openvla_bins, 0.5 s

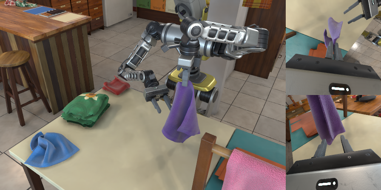R 98 62 1105, 37 75 -55, -92 22 -33, 46. L 159 -48 917, 0 83 56, 39 -52 76, 4. Base. Camera 1659, 1 -83 -56

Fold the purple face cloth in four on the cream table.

143 158 106 129 127 130 106 128 128 128 128 128 128 0 128 128 128
